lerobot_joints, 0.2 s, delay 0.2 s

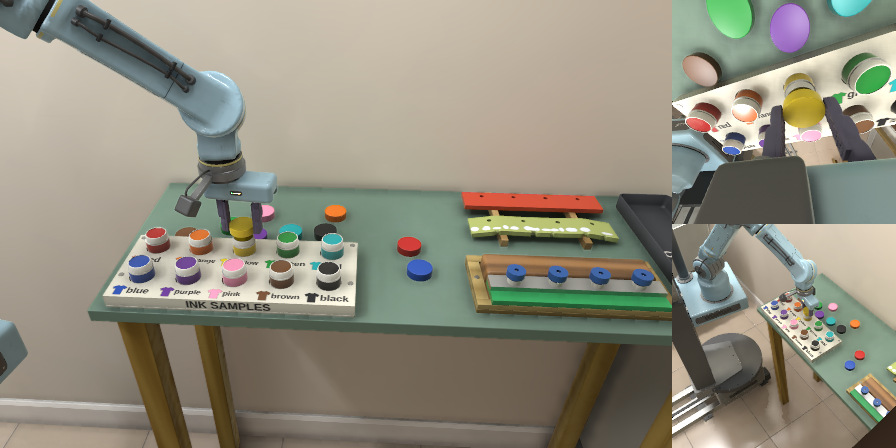R joints 57 30 2 101 -17 58 -75, 347 -419 74, 0 0 -100, 9 -100 0, 39. Torso joints 455. Base. Camera -274 -748 535, 80 20 -56, 24 -97 0
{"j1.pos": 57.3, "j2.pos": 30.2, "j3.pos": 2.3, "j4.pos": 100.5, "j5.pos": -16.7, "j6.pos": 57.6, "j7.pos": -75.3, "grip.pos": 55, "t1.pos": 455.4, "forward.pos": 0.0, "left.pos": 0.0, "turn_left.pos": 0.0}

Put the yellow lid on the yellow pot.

{"j1.pos": 57.3, "j2.pos": 30.7, "j3.pos": 2.3, "j4.pos": 100.8, "j5.pos": -16.4, "j6.pos": 56.5, "j7.pos": -75.0, "grip.pos": 48, "t1.pos": 455.4, "forward.pos": 0.0, "left.pos": 0.0, "turn_left.pos": 0.0}
